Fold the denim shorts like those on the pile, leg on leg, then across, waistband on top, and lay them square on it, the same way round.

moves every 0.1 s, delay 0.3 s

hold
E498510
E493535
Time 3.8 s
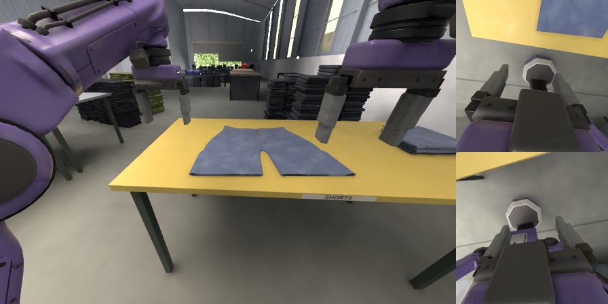C532 R551531307500600500600500492094e585517243 L458537348500600500600500491094e442522276 E505530

E487567
E483591
E482596
E485577
hold
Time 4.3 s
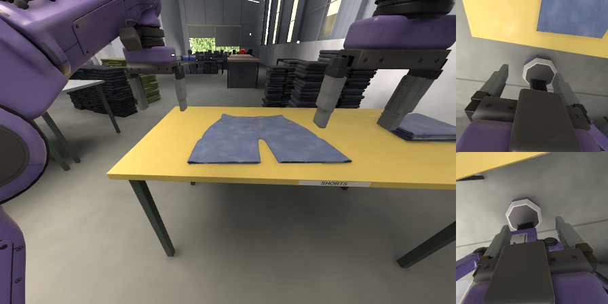C536 R550529308500600500600500493094e585515244 L457535347500600500600500493094e441520275 E504534

hold
hold
hold
hold
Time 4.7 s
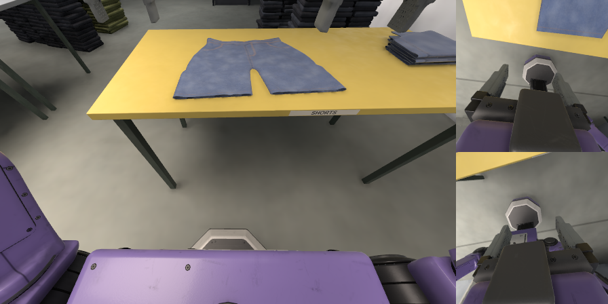C558 R544521315500600500600500500094e584507254 L448527347500600500600500500094e438512274 E500556

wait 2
R500499500 L500499500
R500496500e500496500 L500496500e500496500
R500490500e500490500 L500490500e500490500
R500484500e501484500 L500484500e500483499
R500478499e500478500 L500478500e500478500
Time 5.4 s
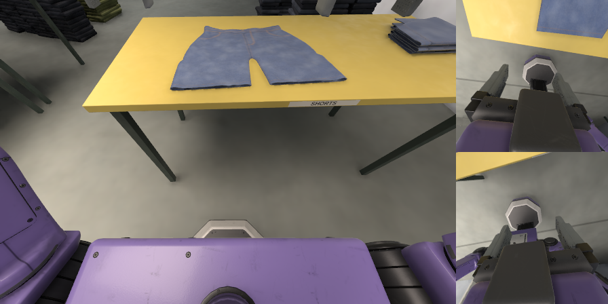C559 R543521316500600500600500501094e583507255 L447527348500600500600500501094e437512274 E500558

R500473499e498474499 L500473500e501476502
R500468500e494471499 L500467500e501477505
R500468500e494471499 L500467500e501477505
R500470500e497473500 L500470500e501476503
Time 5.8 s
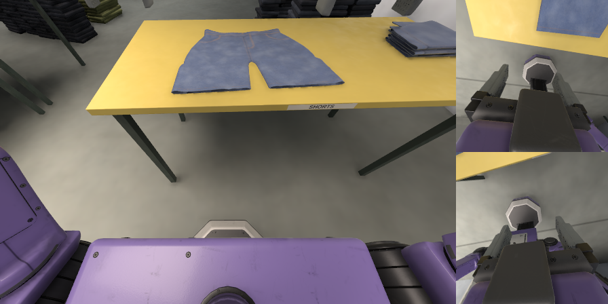C559 R543520316500600500600500501094e583507255 L447527348500600500600500501094e437512274 E500558

R500473500e499474500 L500474500e500475501
R500475500e501475500 L500475500e500474499
R500475500e500474500 L500475500e500474499
R500475500e501475500 L500475500e500473499
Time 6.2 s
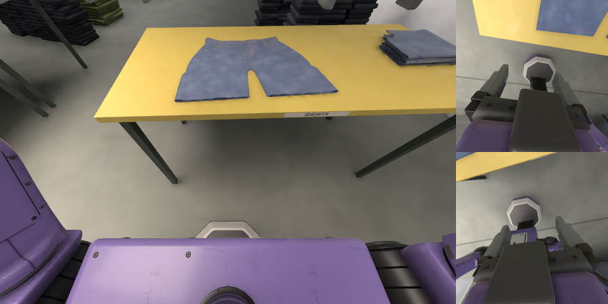C559 R543519316500600500600500501094e582506254 L447525348500600500600500501094e438513276 E500558

R500474500e500474500 L500474500e500474500
R500473500e500474500 L500473500e500474501
R500474500e501474500 L500474500e500474500
R500474500e500474500 L500474500e500474500
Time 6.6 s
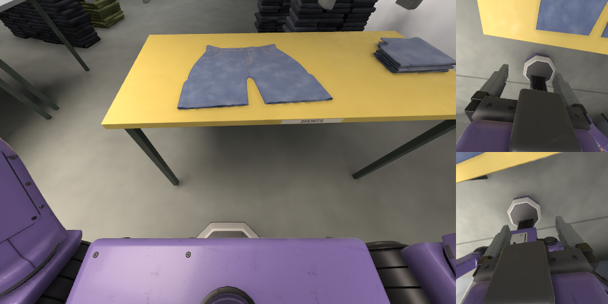C559 R543519316500600500600500501094e582505254 L447525348500600500600500501094e438512276 E500558

R500474500e500474500 L500474500e500474500
R500473500e500474500 L500473500e500474500
R500474499e501474500 L500474500e500473500
R500475499e502474500 L500475500e500473499
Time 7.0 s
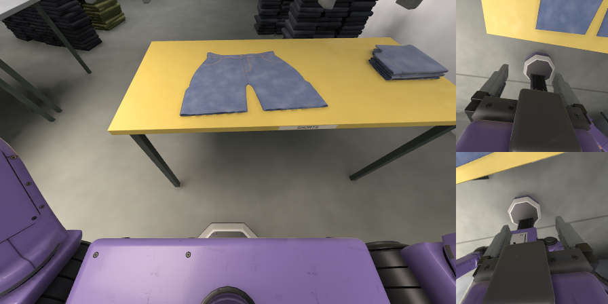C559 R543519316500600500600500501094e582506254 L447525348500600500600500501094e438513276 E500558

R500475500e501474500 L500475500e500473499
R500474500e500474500 L500474500e500474500
R500474500e500474500 L500474500e500474500
R500474500e500474500 L500474500e500474500
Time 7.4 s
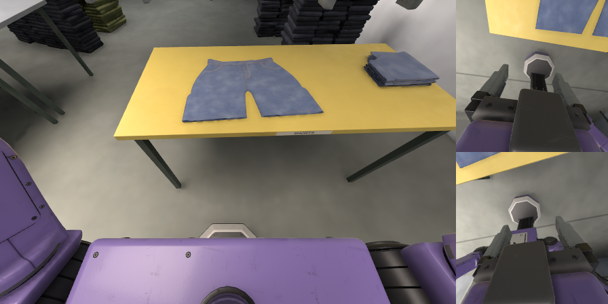C559 R543519316500600500600500501094e582506254 L447525348500600500600500501094e438513276 E500558

R500477500e503475501 L500476500e499472498
R500481500e506477501 L500480500e498471495
R500487500e506484501 L500487500e498479495
L500493500
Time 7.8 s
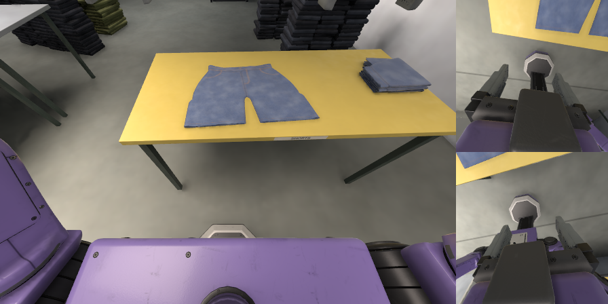C559 R543519316500600500600500501094e582506254 L448526348500600500600500501094e438513276 E500558

hold
hold
hold
hold
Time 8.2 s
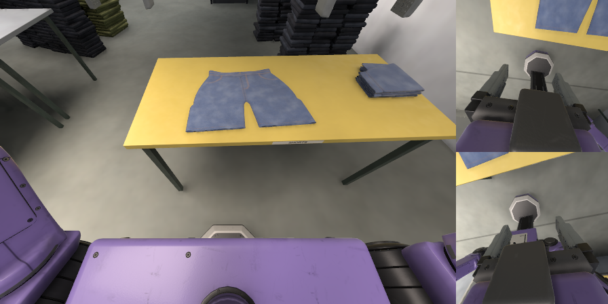C559 R543521316500600500600500501094e584507255 L447527348500600500600500501094e437512275 E500558

hold
B502500504
B509500514
B518500530
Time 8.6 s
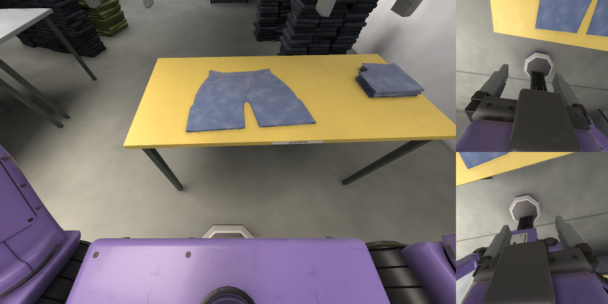C559 R543521316500600500600500501094e584507255 L448527348500600500600500501094e437512275 E500558

L497502502 B528501546
R497501505 B535502559
B541503568
B544503572
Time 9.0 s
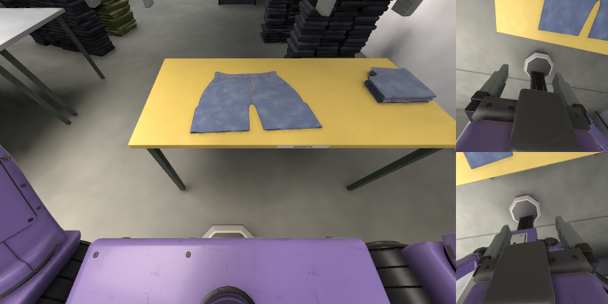C559 R543520316500600501600500501094e584507253 L448526348500600500600500501094e438512275 E500558

L498499499 B545503574
B544503571
B541503566
B535502556
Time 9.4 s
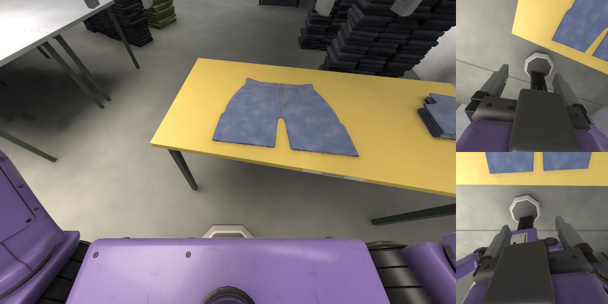C559 R543521316500600500600500501094e583507255 L447527347500600500600500501094e437512274 E500558

B527501544
L502498497 B518501529
hold
R502499496 L504498497 B506500496
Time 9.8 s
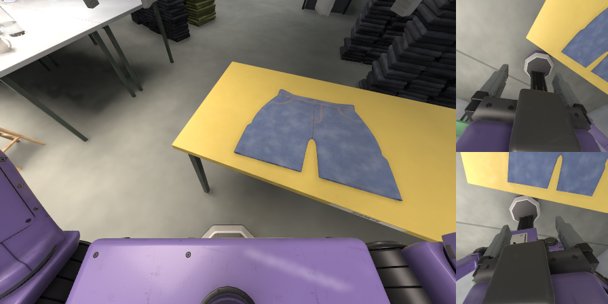C559 R543521316500600500600500501094e584507251 L447527347500600500600500501094e438512273 E500558

B512500479
B522500463
R502502505 L502503506 B531499448
L502503507 B539498435
